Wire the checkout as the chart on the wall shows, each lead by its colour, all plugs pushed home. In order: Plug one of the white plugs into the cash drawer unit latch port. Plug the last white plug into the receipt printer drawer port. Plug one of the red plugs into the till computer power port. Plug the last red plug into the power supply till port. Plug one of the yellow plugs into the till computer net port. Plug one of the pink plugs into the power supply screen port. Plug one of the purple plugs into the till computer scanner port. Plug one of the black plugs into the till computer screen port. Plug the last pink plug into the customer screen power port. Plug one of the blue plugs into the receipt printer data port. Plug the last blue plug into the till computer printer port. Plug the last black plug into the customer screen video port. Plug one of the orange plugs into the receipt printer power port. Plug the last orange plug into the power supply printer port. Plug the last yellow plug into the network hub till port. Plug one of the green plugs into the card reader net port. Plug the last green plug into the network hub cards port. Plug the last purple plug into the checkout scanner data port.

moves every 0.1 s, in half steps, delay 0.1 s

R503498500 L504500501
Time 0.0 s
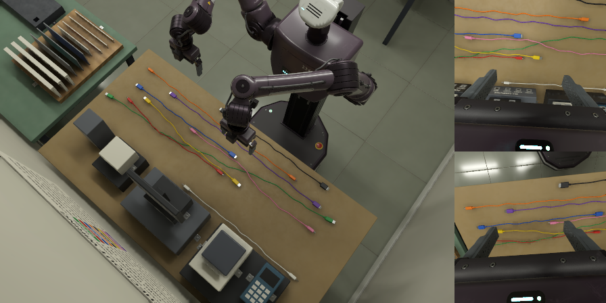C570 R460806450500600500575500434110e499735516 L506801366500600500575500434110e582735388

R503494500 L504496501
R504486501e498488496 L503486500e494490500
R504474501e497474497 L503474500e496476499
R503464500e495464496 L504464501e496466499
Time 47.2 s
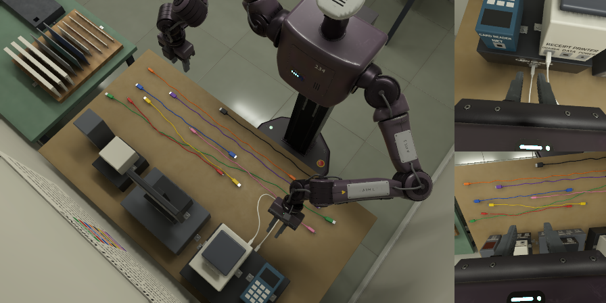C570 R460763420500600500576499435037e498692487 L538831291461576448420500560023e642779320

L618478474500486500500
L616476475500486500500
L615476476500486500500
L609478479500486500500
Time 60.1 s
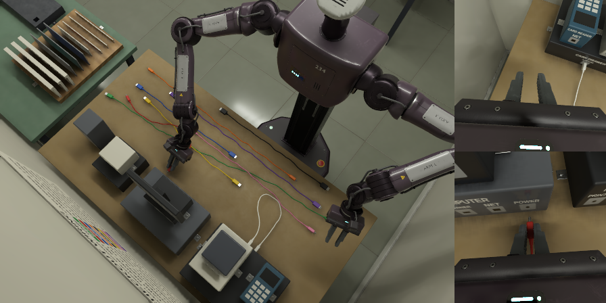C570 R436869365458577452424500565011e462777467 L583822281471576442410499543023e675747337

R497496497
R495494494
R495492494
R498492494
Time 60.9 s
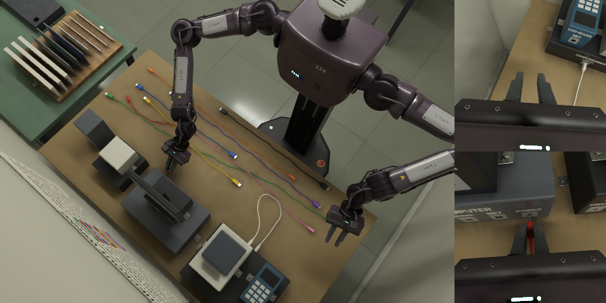C570 R434868362458577452424500565011e462777465 L583822281471576442410499543023e675747337

R492498494
R493498492
R492498491
R491498489498502501500
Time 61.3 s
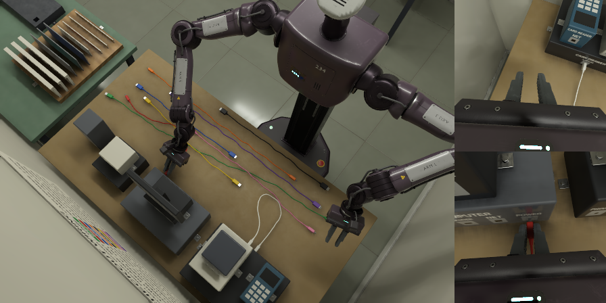C570 R433868361458577452424500565011e462777463 L584822281471576442410499544023e675747337

R487498488
R485498486
R484498485
R483498483
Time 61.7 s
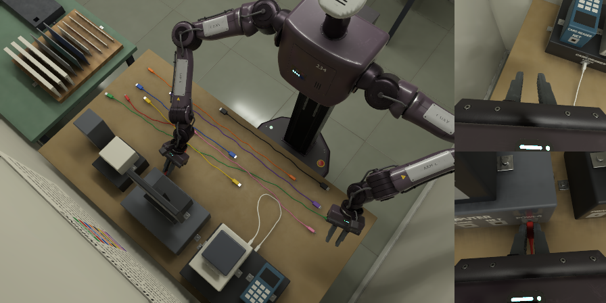C570 R432868360458577452424500565011e462778462 L584822281471576442410499543023e675747337

R483498483
R480498480
R497500500498500501500
hold
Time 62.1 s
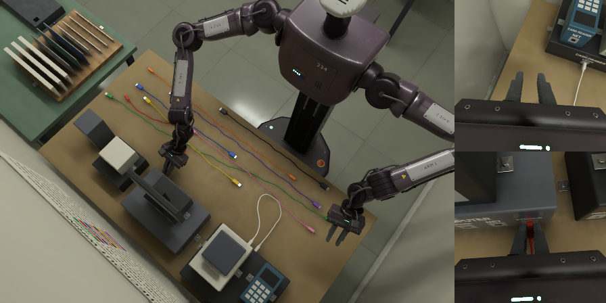C570 R432868360459578453424499565011e462778460 L584822282471576442410499544023e675747337

R499498498
hold
hold
hold
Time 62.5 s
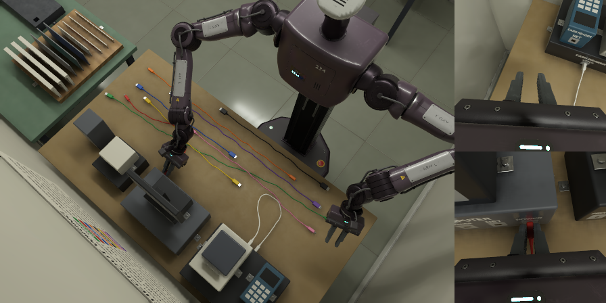C570 R432868360458578453424499565011e462778461 L583822281471576442410499543023e675747337

R501498502500500500500
hold
hold
hold
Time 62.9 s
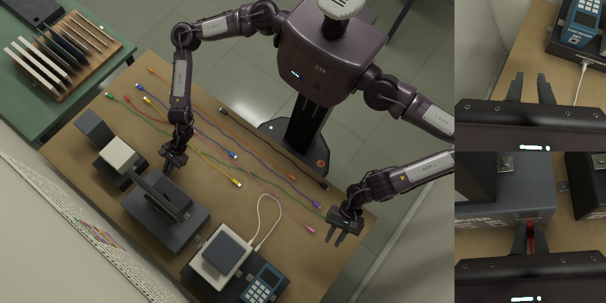C570 R432868360458578453424499565011e462778461 L583822281471576442410499543023e675747337

R501500502500500500512
hold
hold
hold
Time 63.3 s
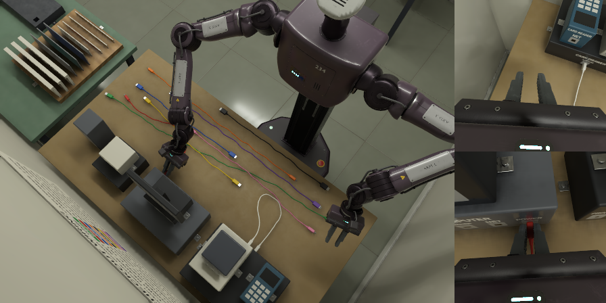C570 R432868360458578453424499565012e462778461 L583822281471576442410499543023e675747337

hold
R500498503
R502494506498500501500
R513474518496500501500
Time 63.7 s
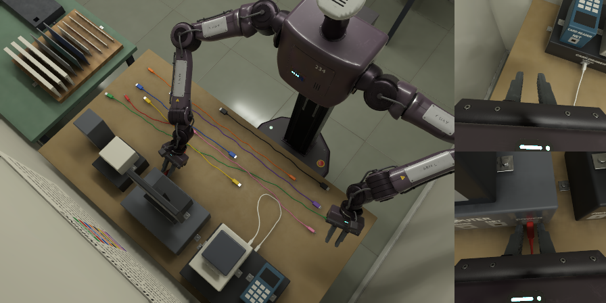C570 R432868360458578453424499565023e462778461 L583822281471576442410499543023e675747337

R525452534496502501500
R525436558498510501500
R520434581500522500500
R499448599500536500500
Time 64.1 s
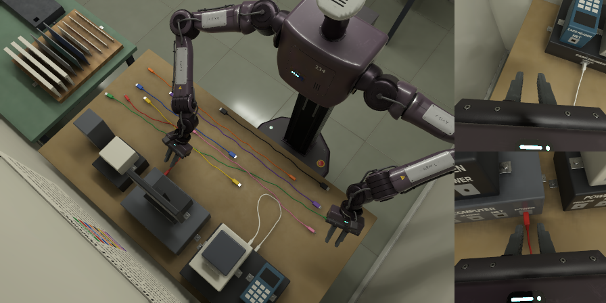C570 R436858370455577454428500570023e461773471 L583822281471576442410499544023e675747338

R479468609498548501500
R467478611498554501500
R462482611500556500500
R460486609500556500500
